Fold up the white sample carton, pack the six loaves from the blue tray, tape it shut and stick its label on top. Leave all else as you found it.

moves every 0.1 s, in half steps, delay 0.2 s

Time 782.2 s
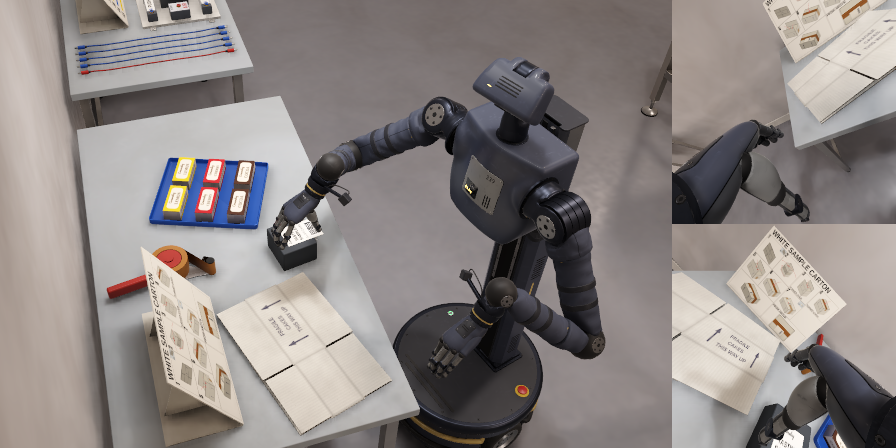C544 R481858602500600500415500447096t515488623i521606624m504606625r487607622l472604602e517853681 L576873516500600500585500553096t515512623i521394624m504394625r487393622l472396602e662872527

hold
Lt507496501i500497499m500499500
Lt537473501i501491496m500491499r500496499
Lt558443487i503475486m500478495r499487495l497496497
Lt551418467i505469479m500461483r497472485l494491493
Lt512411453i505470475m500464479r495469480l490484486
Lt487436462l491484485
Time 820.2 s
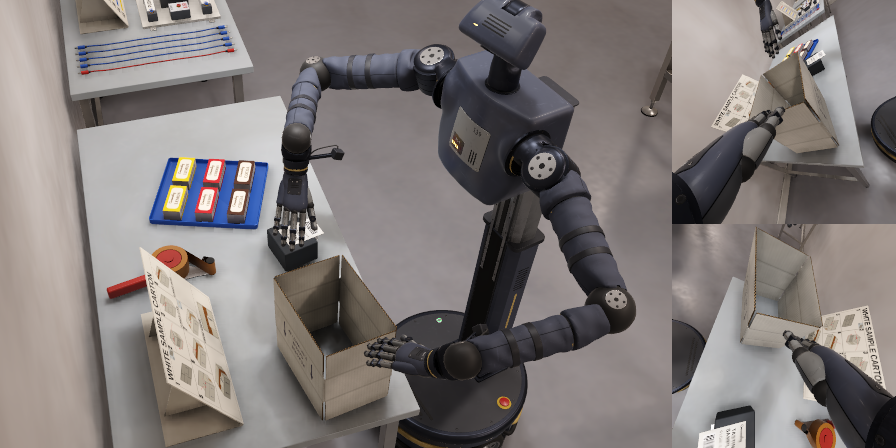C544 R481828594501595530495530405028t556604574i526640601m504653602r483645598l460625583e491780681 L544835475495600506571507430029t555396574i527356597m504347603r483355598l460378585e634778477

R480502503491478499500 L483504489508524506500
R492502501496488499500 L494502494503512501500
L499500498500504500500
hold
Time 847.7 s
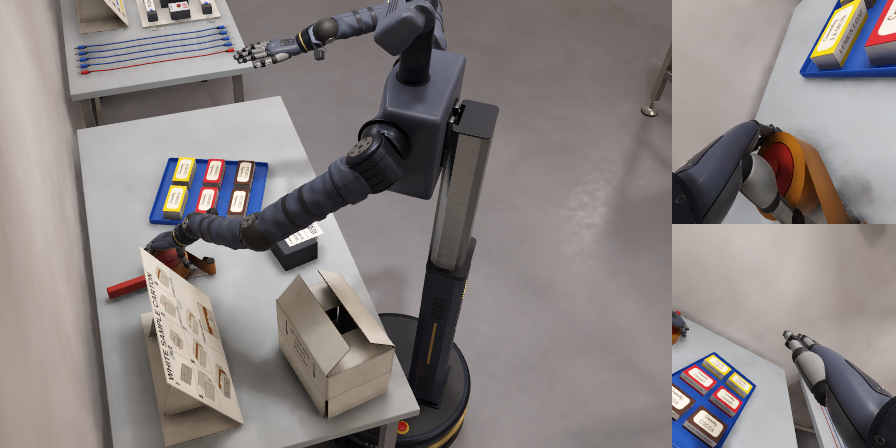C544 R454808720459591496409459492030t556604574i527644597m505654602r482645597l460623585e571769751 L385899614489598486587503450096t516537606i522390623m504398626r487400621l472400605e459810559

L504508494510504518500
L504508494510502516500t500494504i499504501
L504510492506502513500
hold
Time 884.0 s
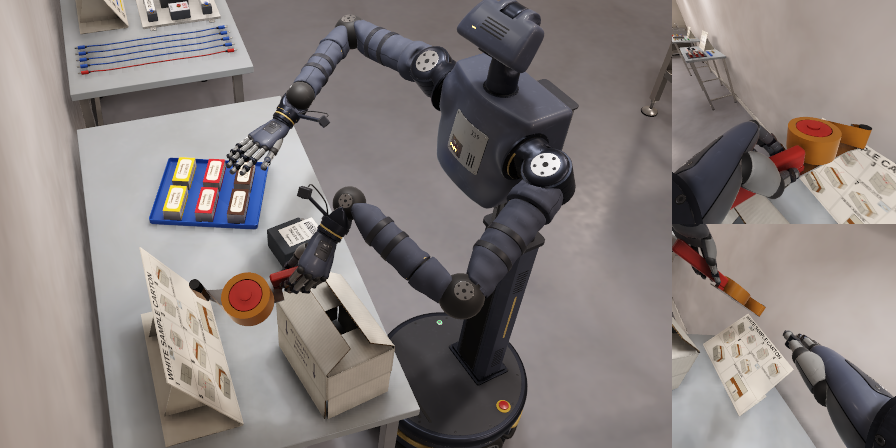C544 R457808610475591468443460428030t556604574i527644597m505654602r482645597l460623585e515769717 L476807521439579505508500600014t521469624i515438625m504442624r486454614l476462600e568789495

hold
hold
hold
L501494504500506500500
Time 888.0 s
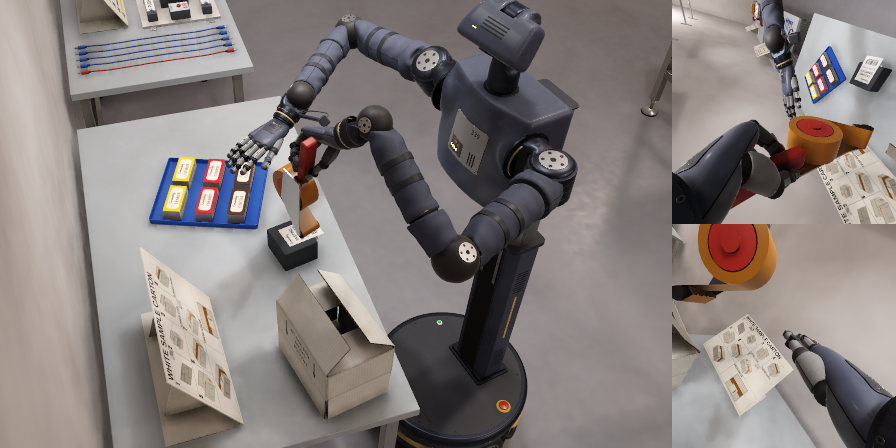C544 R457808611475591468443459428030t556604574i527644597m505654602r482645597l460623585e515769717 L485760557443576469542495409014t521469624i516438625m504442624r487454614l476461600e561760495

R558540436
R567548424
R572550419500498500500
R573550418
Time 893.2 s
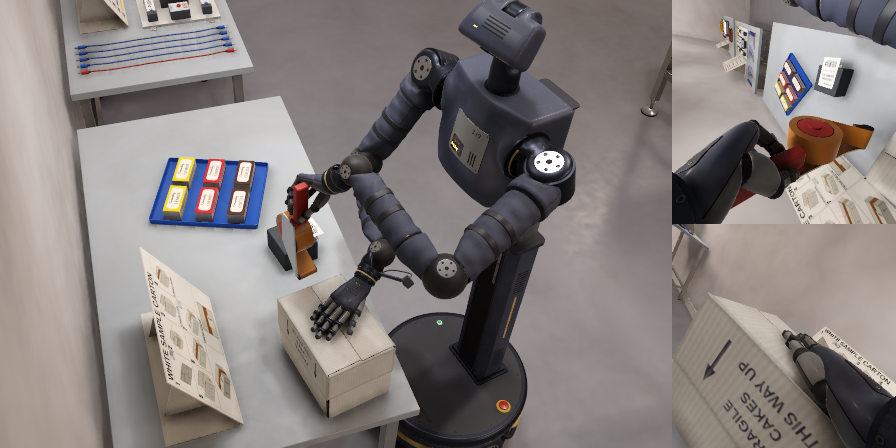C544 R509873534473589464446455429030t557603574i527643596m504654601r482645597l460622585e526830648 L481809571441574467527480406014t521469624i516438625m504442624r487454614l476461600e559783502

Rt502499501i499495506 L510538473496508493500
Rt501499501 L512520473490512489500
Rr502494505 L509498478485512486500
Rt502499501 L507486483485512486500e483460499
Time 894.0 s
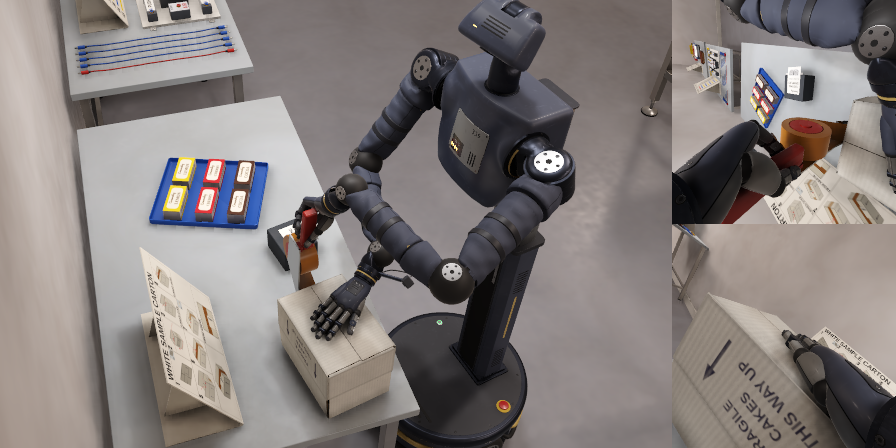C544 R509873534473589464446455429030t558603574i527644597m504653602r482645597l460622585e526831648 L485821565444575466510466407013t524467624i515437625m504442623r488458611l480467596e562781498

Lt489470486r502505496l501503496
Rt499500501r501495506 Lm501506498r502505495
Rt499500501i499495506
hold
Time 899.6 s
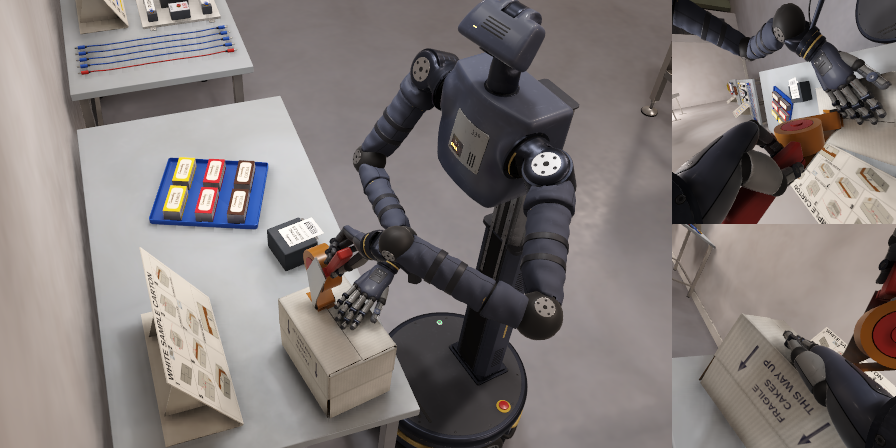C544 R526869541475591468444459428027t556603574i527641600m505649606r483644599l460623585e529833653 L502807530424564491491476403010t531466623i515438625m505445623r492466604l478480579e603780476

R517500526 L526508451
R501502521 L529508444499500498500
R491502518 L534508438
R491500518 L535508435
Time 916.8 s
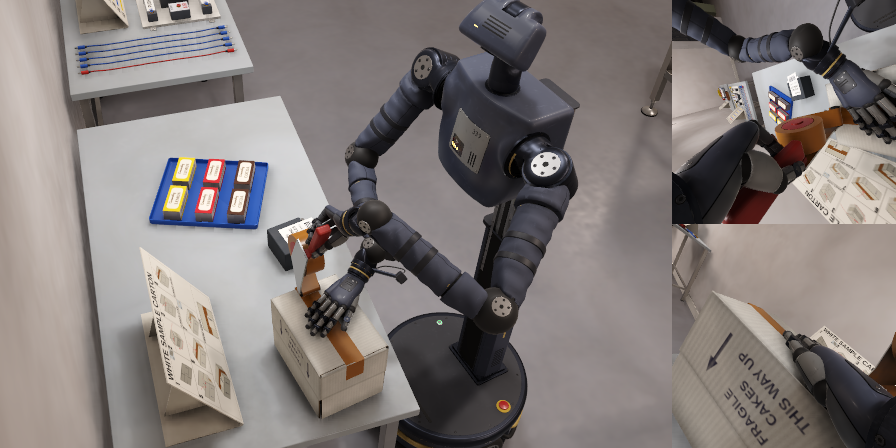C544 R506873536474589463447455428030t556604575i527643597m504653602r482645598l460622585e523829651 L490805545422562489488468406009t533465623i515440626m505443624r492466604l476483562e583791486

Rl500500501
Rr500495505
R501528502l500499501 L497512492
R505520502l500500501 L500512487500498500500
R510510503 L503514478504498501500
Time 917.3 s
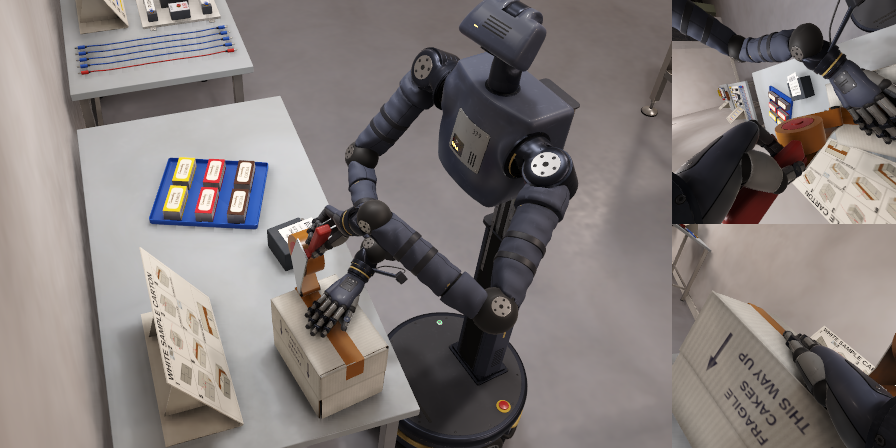C544 R506873536474589463447455428030t556604575i527643597m504653602r482645598l460623585e523829651 L490805545422562489488468406009t533465623i515440625m505443624r492466604l476482561e583791486

R516494503509502495500e490494495 L510514467507496502500
R525482504507504496500l500500499e492494496 L512514462508496504500
R534482514t500501499 L516514461506498504500
R541488522t499501499i500502498r500502498l500500499 L517510464
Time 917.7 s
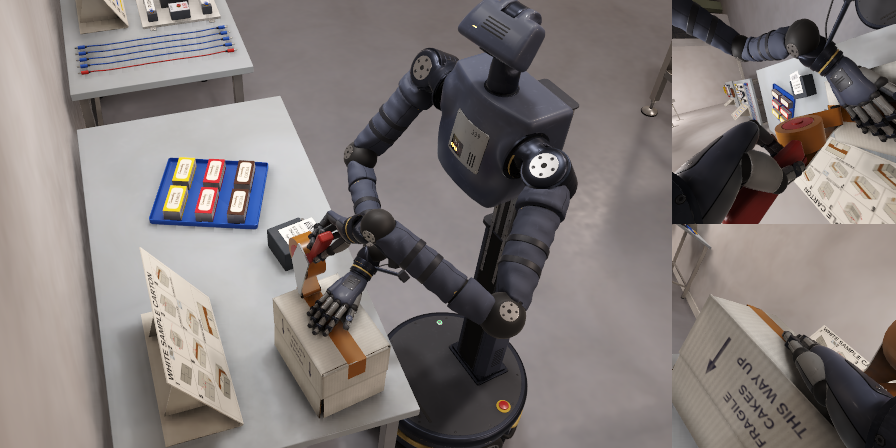C544 R508871537474590465446457428027t556603576i527641600m504650605r482642601l460623586e522829651 L492806540421560491490472404009t533465623i515440626m505443624r492466604l476482561e588792484

R544496529i499504496m500499501r500504496l500499501 L517508469
R544500531t501500500i499504496m500506495r500504496l500502497 L516508471
R544502531t500500499m500507493 L515508470
R544500529i500501499r500501499e514508523 L516508467
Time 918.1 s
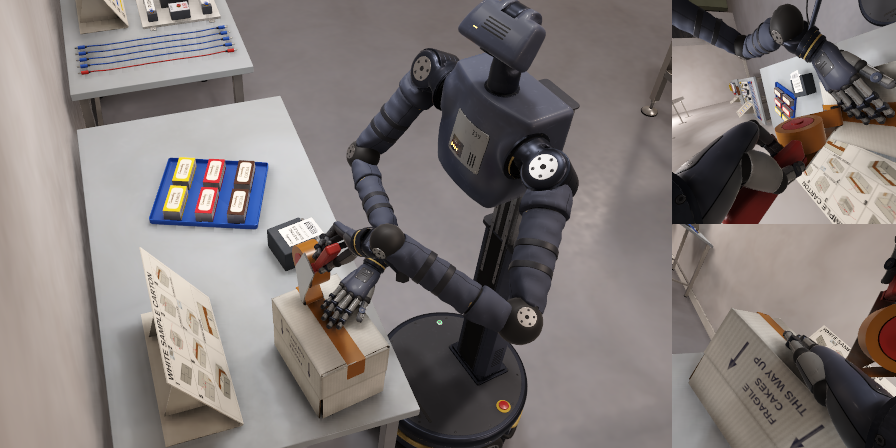C544 R517869542475591467445459428025t555604575i527642599m505646609r482643599l461620589e524830654 L495806533420559492491475404009t533465623i515440626m505443624r492466604l476482561e596792482

R537500528t497501500 L519508462
R526500527t494502500m500499500 L523508456497498499500
R512502523t496502501m500499500 L527510449
R498502520t501499500m500504495 L531510443
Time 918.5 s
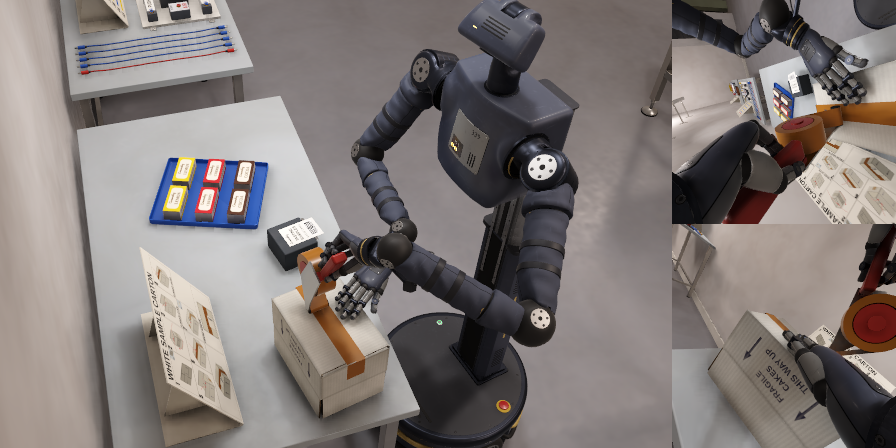C544 R525869548475591467445459428028t556604574i527643597m505650606r482645598l461621588e528832660 L499806527420559492491475404009t533465623i515440626m505443624r492466604l476482561e601791479

R489502518 L533508436
R489500518t503499500 L533510436499500498500
R489502518 L533510436
R489502518m500499500 L533508436
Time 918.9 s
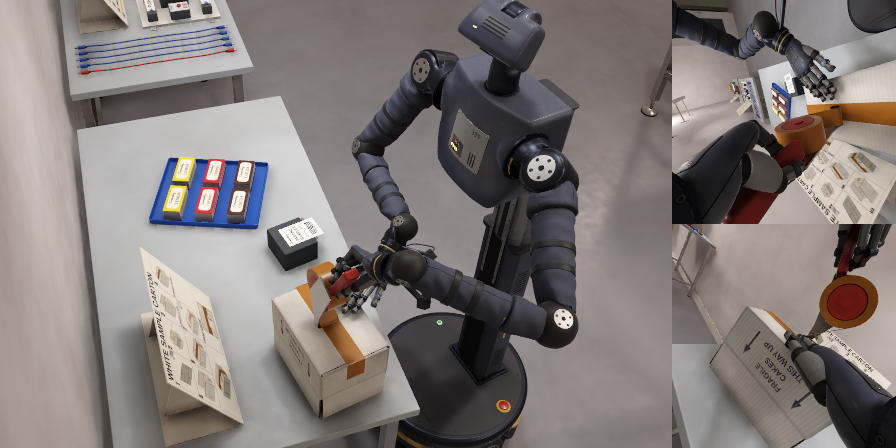C544 R525869553475591467445459427028t554604574i527643597m505650606r482645598l461621588e528831664 L505806515419559492492475403009t533465623i515440625m505443624r492466604l476482561e612789477

R489500517m500503496 L533508436
R486500513 L534508438497500499500
R480502503e484490503 L532510438500500500500e541480497
R471502491 L531510441503500501500
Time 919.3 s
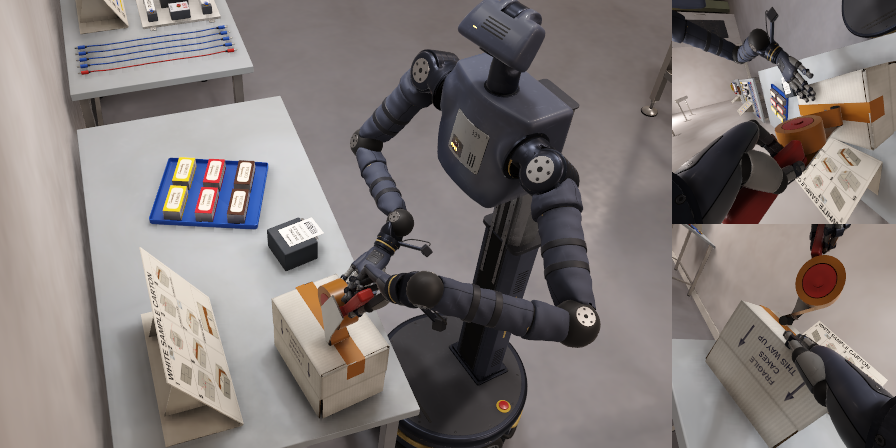C544 R523869556475591467445459427027t555604574i527643597m505649608r482645598l461621588e527830668 L512807502419558493492476403009t533465623i515440626m505443624r492466604l476482561e621786476

R462500481 L523512450504500501500
R457500479 L519512462504500501500
R454500476 L514510474503500501500
R451502474 L511510482503500501500
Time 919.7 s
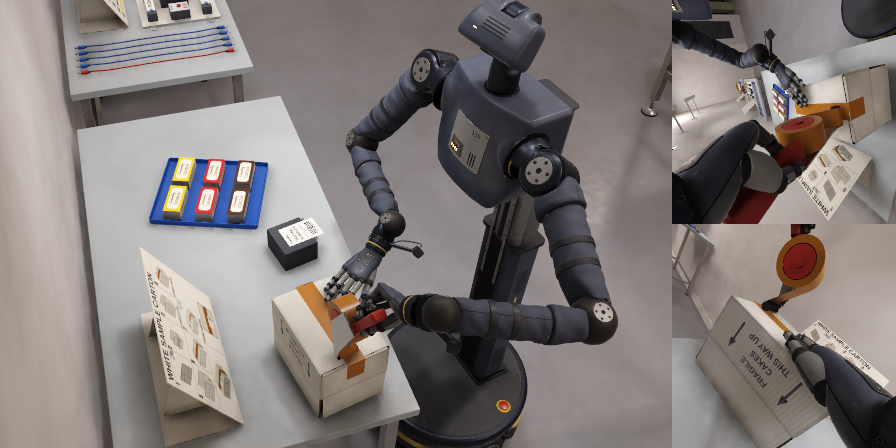C544 R516869554475591467445459427028t555604574i527643597m505650606r482645598l461621588e524828668 L517807491418557495492480402009t533465623i515440626m505443624r492466604l476482561e629783475

R451502474m500499500e477486476 L509510484503500501500
R454502476m500503496 L510510480505498502500
R461506479 L514516472508498504500
R471514484 L518520466511500507500
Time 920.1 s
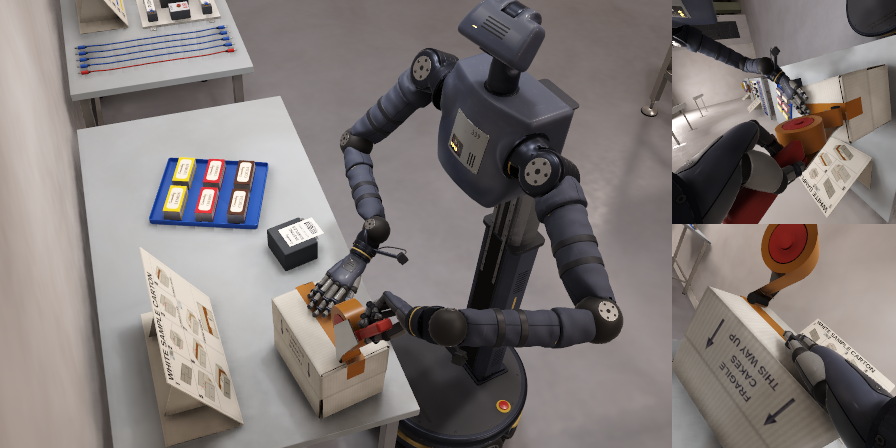C544 R507870550475591467445459427028t555604574i527643597m505650607r482645598l461621588e520826663 L519808488417556497492484402009t533465623i515440626m505443624r492466604l476482561e632783476

R482522491m499504494l500499501 L524526460515500507500
R490528497m499503495l499502497 L524532454518500509500
R496528499m499498501 L524534454520500510500
R497528499m499501497 L520534459518500509500
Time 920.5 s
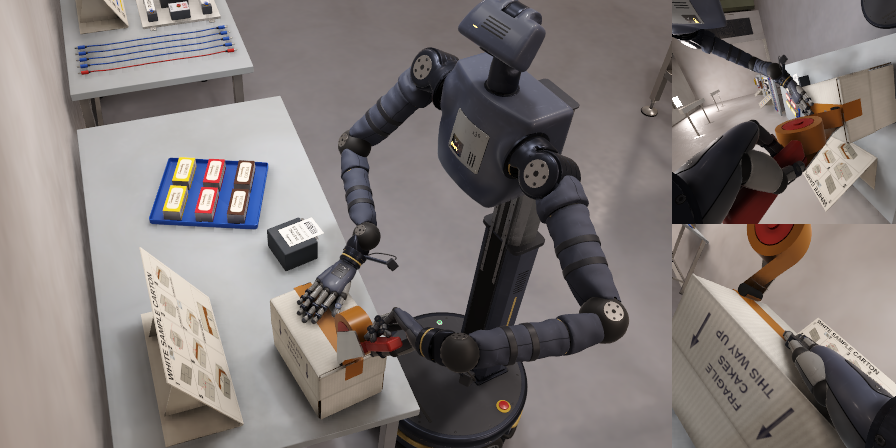C544 R501872546475591467445458428029t555604574i527643597m505652603r482645598l461621588e518825660 L523811481414551502494493400009t533465623i515440626m505443624r492466604l476482561e635784477

R498526501i500499500m499500498r500499500l499501498 L514530468513500506500
R499526503m499497502l499501498 L507524477510500503500e494526508
R499526503i500499502m500499498r501499501l500501498 L502516487
Rm500497501l500501498 L500512494499500498500
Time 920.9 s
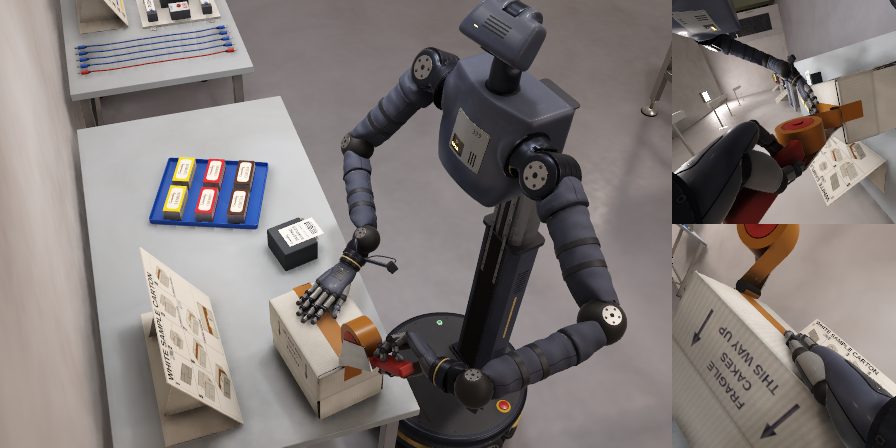C544 R500873546473590464446455429030t555604574i526645595m504655601r482646596l460622586e520827660 L527815473410543509494507400009t533465623i515440626m505443624r492466604l476482561e636789479

Rt501499501m500498499l500501498
Ri501499501m500501496r500498503l499500498
Rt501499502i501498502m500499500l499500498
Rr501497504l499500497
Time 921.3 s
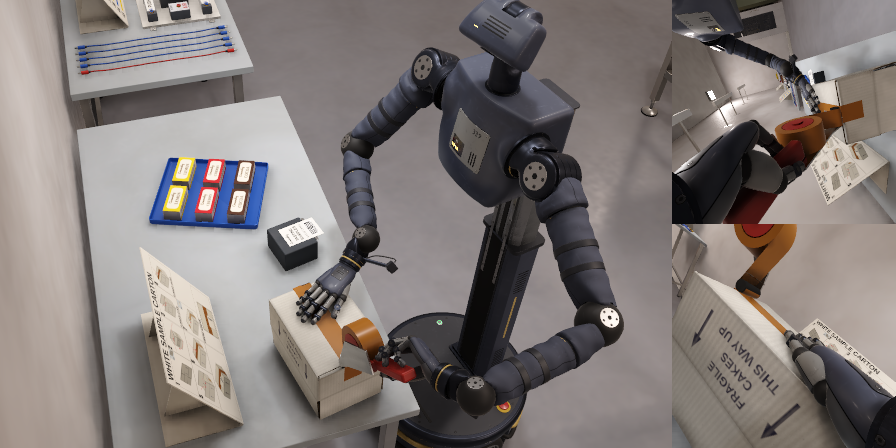C544 R500873546474590464446456429030t555605573i527645595m504654599r482646595l460623585e520827660 L528816472409541510493511401009t533465623i515440626m505443624r492466604l476482561e635791479

Rt502498502i500497503m500502500l499501496
Ri501498502m500499504l500500497 L500510494
Ri501497503m500497505l500500499 L505514490499500498500e499510504
Ri501498501m500498504l500501500 L509518484504500499500e499520509
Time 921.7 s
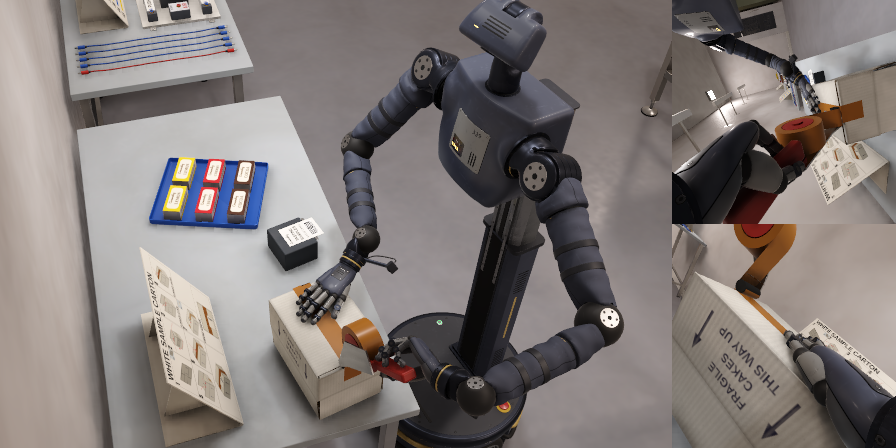C544 R501873545474590464445456429031t555604574i526645596m504656598r482646596l459624582e520827660 L528817472409541510494511401009t533465623i515440626m505443624r492466604l476482561e635791479

Ri500496503m500499502l500502500 L514522480504500501500e498526511
Ri500498501r500497503l500501501 L518524477504498501500e498528513
Rt501499502i500497502m500498503l501498504 L516524480506498500500e497530516
Ri500499499r500496504 L509518482512496504500e493534517
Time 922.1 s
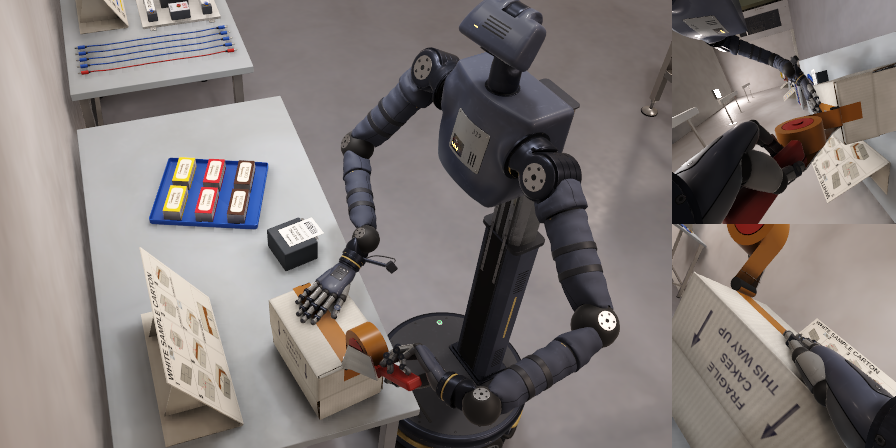C544 R500873545474590464446455429031t555604574i527644596m504655600r483646596l459626581e520827660 L531819469408539512494515401010t533467623i516441625m505443624r492466604l475482560e635795481

Ri501499500m500498502l500499501 L506524487518496504500l500500499e488540521
Rt501498502i501500497m500496504r501495505l500499500 L504530492523494507500l500500498e484548527
Ri501500498m501496504 L501530496526492508500t481474490i503516494l500499498e481550532
Rt501499502i501502495m501497503 L496532499526490508500t481473490e480550534
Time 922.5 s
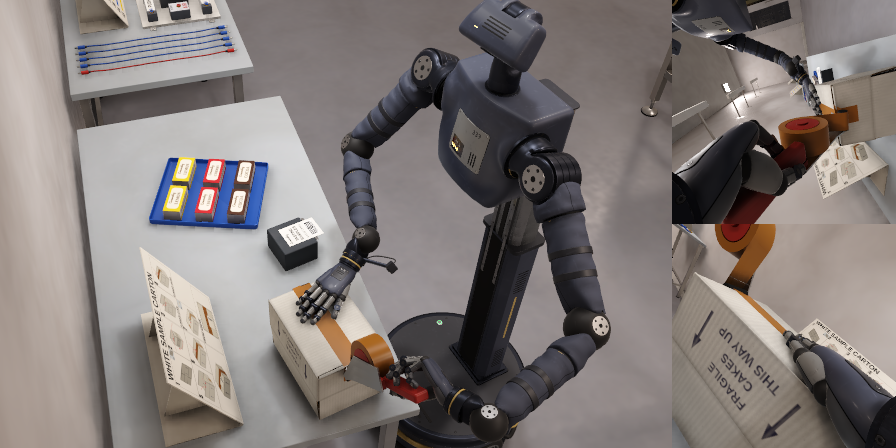C544 R500873545474589464446455429031t556604574i526644596m504655600r482646596l460623585e520827660 L534824466407535513496524403010t532469624i516442625m505445623r492466604l474481560e634803485

Ri501501498m500497503r501495506 L495530504525492506500t482472489l500499498e480546534
Ri500498503 L494532506518494504500e480538528
Rt501498502i499496506m501497504 L494530506e482526521
Rt501499502i499498504m501496504l500500498 L491524505e485514511
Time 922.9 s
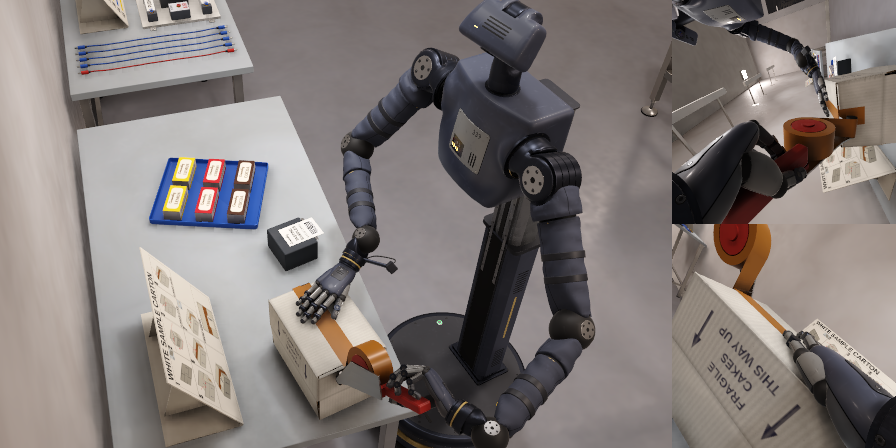C544 R500873545474590464446455429031t556604574i528646592m504654600r482645596l460623586e520827660 L534831466405529512501539408012t531474624i517445624m505447622r492465603l474478557e630813492

Rm501496505 L493516504e489508506
Rl500500498 L493508504e492506503
Rt502499501l500501497 Le494504502
Rt501499501m501496505l500501496
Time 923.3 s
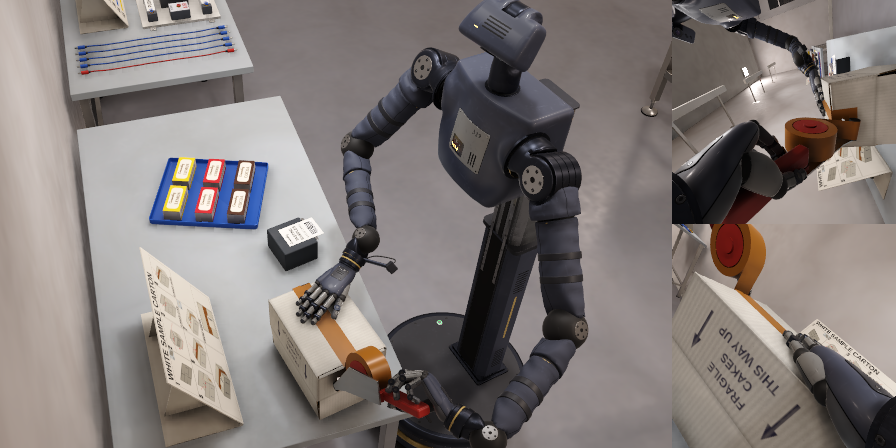C544 R500873545473589464446455429030t556604574i527644596m504654601r482645597l460623586e520827660 L534835466405529511502540408013t530475624i517446624m505447622r492465603l473478557e628816494

Ri499498502l500502495
Rt502498502m501495505r501494506l500502495
Rt501498502i499498503m501496504l500500501
Rm501496505
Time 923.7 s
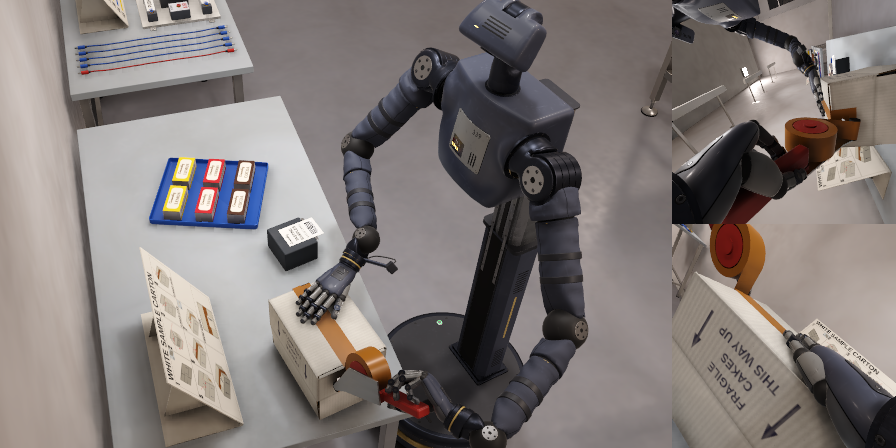C544 R500873545473589464446455429030t556604574i527644596m504655601r482645597l460623583e520827660 L534835466405529511502539408013t530475624i517446624m505447622r492465603l473478557e628816494

Ri499498503m501495506r502494507l500498504 L494498506
Ri499499502 L492498509
Rt500499502i499499501r501494507 L489500512
Ri499498502 L488504515508502504500
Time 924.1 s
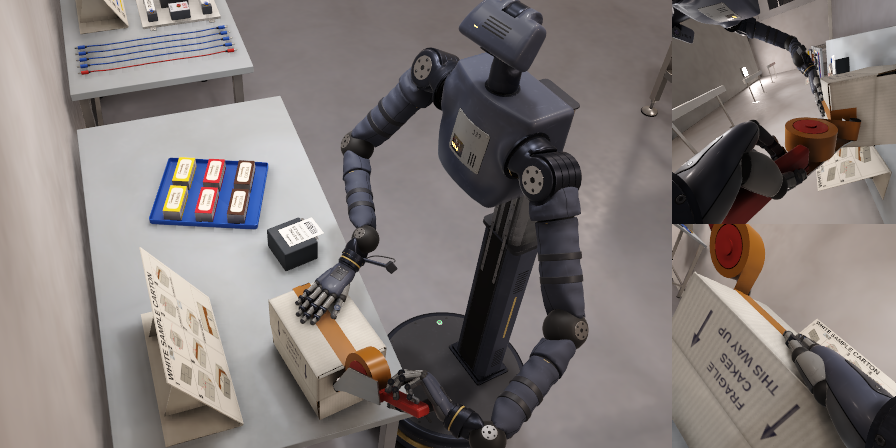C544 R500873545474589464446455429031t556604574i527644596m505654601r483645597l460623584e520827660 L533835466405530511502539408013t530475624i517446624m505448622r492465603l473477557e628816494

Ri499497503 L489506512
Rt501499501i500498502m501496504 L491506510i502510496
Ri500497503m501496504 Lt485465488
Ri500498502m501495504 Li501509496
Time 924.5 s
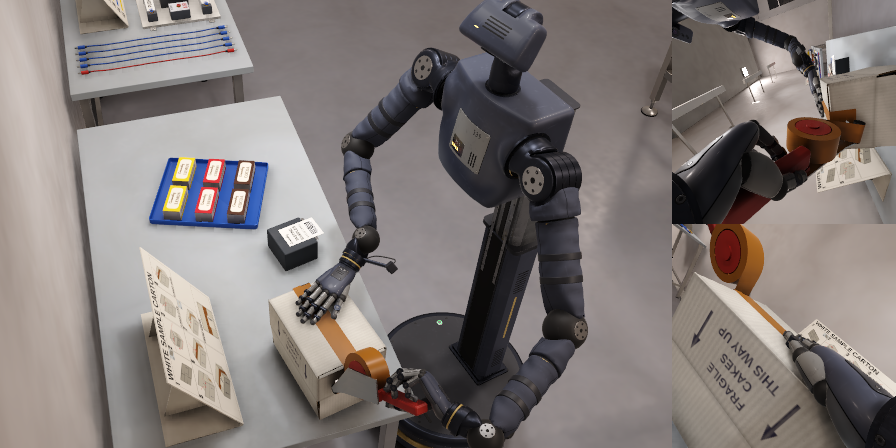C544 R500873545473589464446455429030t555604575i526644597m504654602r482645598l460623585e520827660 L533836468405530511502539408014t530477625i517448624m505448622r492465603l473477556e628817495

Ri500499501 Lt485464488
hold
Ri501499500m500494506
Ri501498501
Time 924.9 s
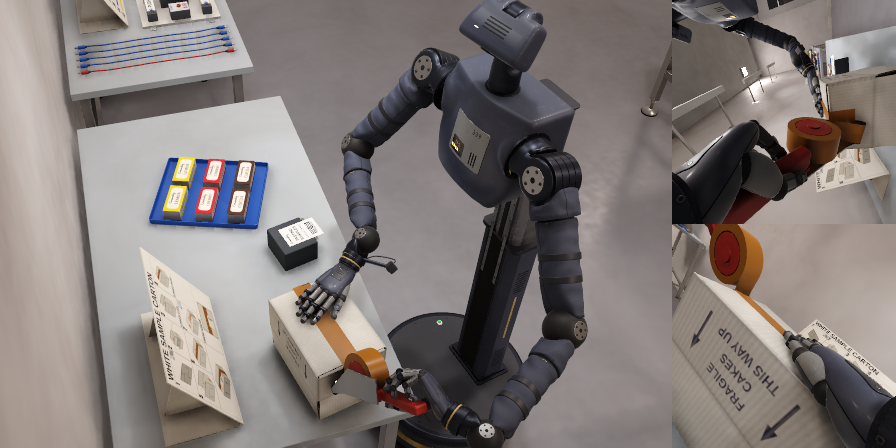C544 R500873545473589463446455429030t556604575i526644597m505653601r482645598l460623585e520827660 L533837468405530511502539408014t530477625i517448623m505448622r492465603l473477556e628817495

Rt501500500i501499499 L493498504505502502500
Ri501500498 L497496499501504502500
Ri501500498 L501490491494506500500
Rt501499501i501501496r501494505 L506484481482510498500
L510478473475512494500i502511495l501501499
Ri501502495 L513466470473510490500t484469489i502513495l500500498
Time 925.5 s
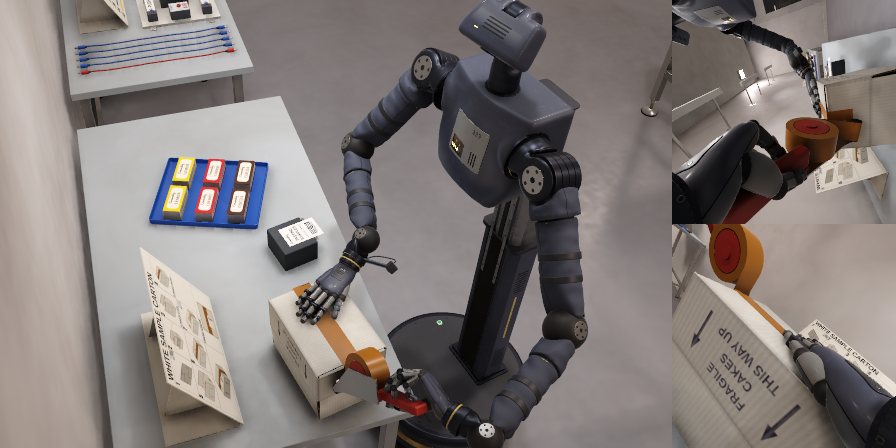C544 R500873545473589464446455429030t556604574i527644597m504653601r482645598l460623585e520827660 L533836467406531511500535407013t530475624i517446624m505447622r492465603l474478557e628816494

Rt500499501i500500499m500494507 L512454475475506489500l500500497
Ri500500501r501495505 L511444477475504489500t483469489l500499497e526454470
Rt500499501i500500502m500494507 L509438478477502489500
Ri500499502m500494507r501496505 L507432478479500488500t483470489r503506494
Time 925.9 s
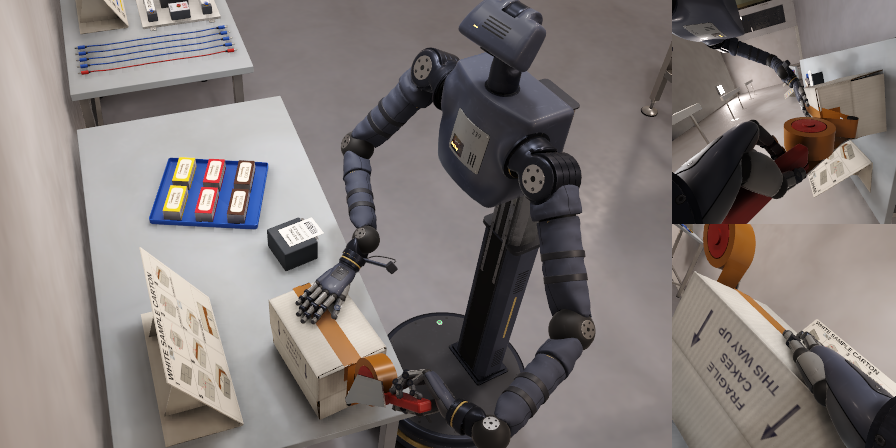C544 R500873545473589464446455429031t556604574i527646592m504654601r482645597l460623585e520827660 L536830462409539511495516401012t530473624i516445624m505446622r492465603l473478555e629808488

Rt499500502i499498503l500499501 L508430480481500487500
L508426480483500489500
Rr500493508 L507428483484500491500
Rt500499501i500499502m500494507 L504440486487500494500
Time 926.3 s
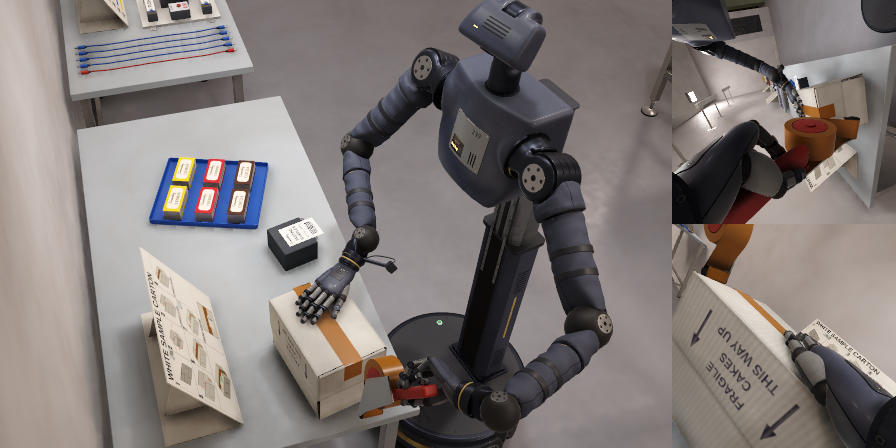C544 R500873545474589464446455429030t555604574i527645595m505654601r483645596l460623585e520827660 L538816458413549504495499400013t530473624i516445624m505446622r492464603l473477553e633798482

L501458489492500494500
Ri500498502m500494507r501494507 L498478494
L497492497500500500500
Rt499500502
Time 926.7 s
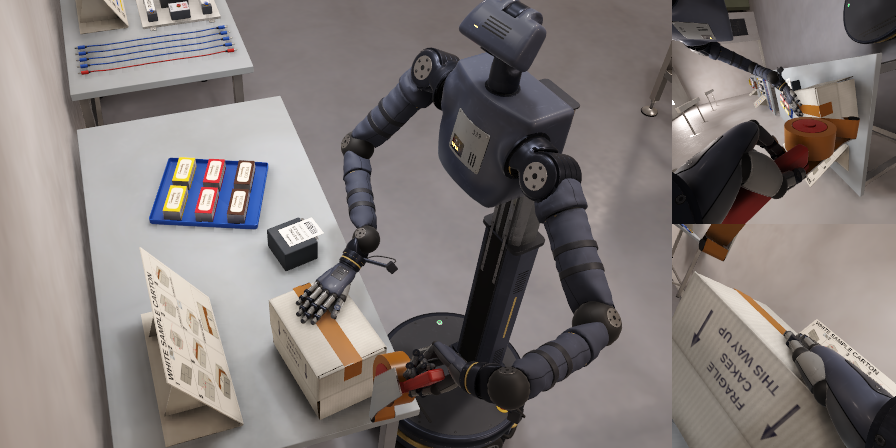C544 R500873545473589464446455429030t555604574i527645596m504654601r482645597l460623585e520827660 L540804455416554499495490401012t530473624i516445624m505446622r492464603l473477553e634791479

Ri500498502r501495506
Rt500499501i500498503r501494506 L497502497
Rt501499501r501493507
R501518508t502499501r502491508 L496492499
